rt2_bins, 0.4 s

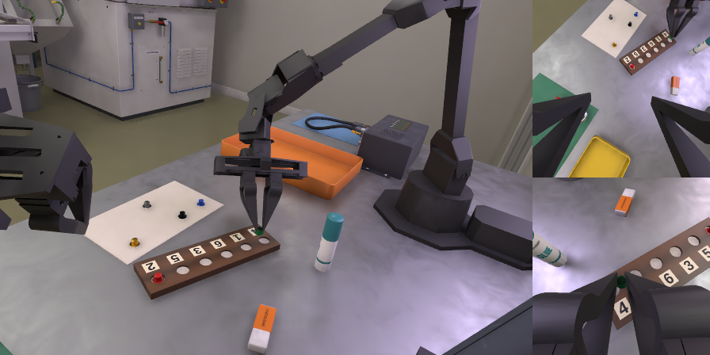R 277 -152 45, -40 46 -79, 75 66 1, 8. L 318 146 179, 15 -50 -85, -87 -47 12, 66. Camera 59 259 369, 42 -78 -46, -84 -53 14

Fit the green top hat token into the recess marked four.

0 123 117 118 128 128 127 240 128 128 128 128 128 128 0
